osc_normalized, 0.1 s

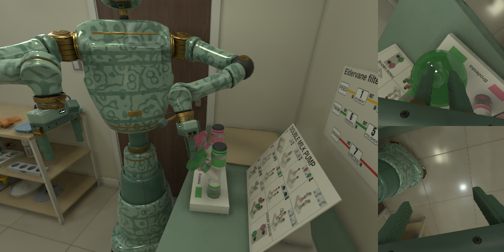R 418 -197 1090, -1 1 -100, 87 -50 -1, 94. L 426 180 1002, 36 11 -93, -93 -3 -37, 22. Base. Camera 976 12 1366, -88 25 -40, 27 96 0

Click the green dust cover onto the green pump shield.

[0.000, 0.000, 0.000, 0.000, 0.000, 0.000, -0.72, 0.001, 0.005, -0.014, 0.000, 0.000, 0.000, 1.00, 0.000, 0.000, 0.000]
